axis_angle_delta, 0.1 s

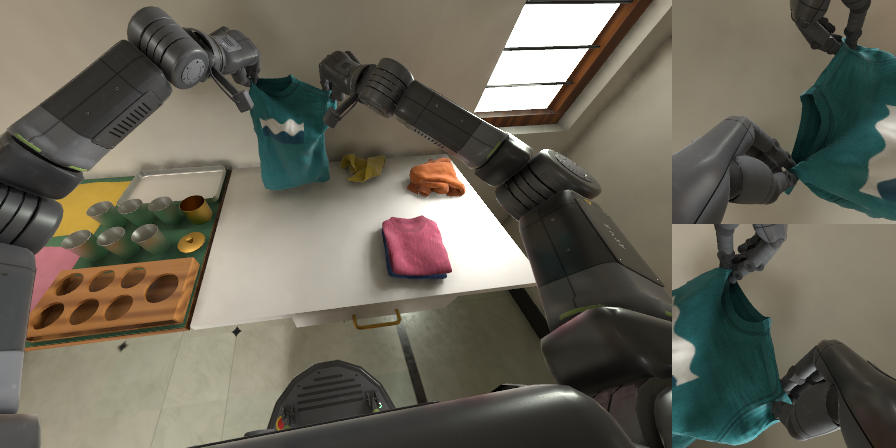R 700 -82 1159, 73 5 -68, 57 51 65, 0, tips 14 38 123, 22 50 126, 3 48 126, -13 47 122, -28 49 110. L 701 108 1192, 70 13 -70, -57 69 -44, 0, tips 15 -44 124, 22 -56 127, 4 -50 127, -13 -47 122, -28 -49 109. Base. Head -8 48. Camera 91 -11 1381, 63 -9 -77, -14 -99 1

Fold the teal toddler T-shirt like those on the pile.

right position: -2.1 0.0 -3.0; rotation: -0.07 0.91 0.41 2.6; thumb: 0.7 3.8 -2.1; index: -0.4 -2.6 -1.4; middle: 0.3 -1.4 -0.8; ring: 0.0 0.0 0.0; little: 0.0 0.0 0.0
left position: -2.3 0.0 -3.1; rotation: 0.11 0.78 -0.61 2.9; thumb: 0.6 -4.1 -2.6; index: -0.3 3.0 -1.5; middle: 0.2 1.6 -0.9; ring: 0.0 -0.1 0.0; little: 0.0 0.0 0.0
base: 0.0 0.0 0.0
